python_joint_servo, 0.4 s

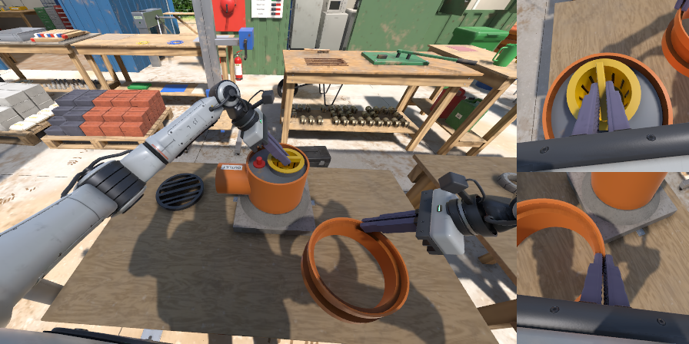R joints 11 60 -10 121 -97 75 -29, 422 -229 184, 27 53 -80, 88 -47 -1, 4. L joints 65 15 -48 65 -99 79 -46, 598 -10 225, 8 -64 -77, -99 -13 1, 11. Torso joints 401. Base. Camera 150 11 612, 70 10 -71, 14 -99 0
right.servo_j([0.184, 1.047, -0.169, 2.115, -1.691, 1.301, -0.504])
right.gripper.move(0.004)
left.servo_j([1.129, 0.260, -0.842, 1.129, -1.732, 1.387, -0.806])
left.gripper.move(0.011)
torso.move(0.401)
base.move(0.000, 0.000, 0.000)

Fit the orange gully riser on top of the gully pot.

right.servo_j([0.487, 1.080, -0.184, 2.188, -1.624, 1.465, -0.144])
right.gripper.move(0.000)
left.servo_j([1.137, 0.263, -0.839, 1.135, -1.726, 1.396, -0.798])
left.gripper.move(0.027)
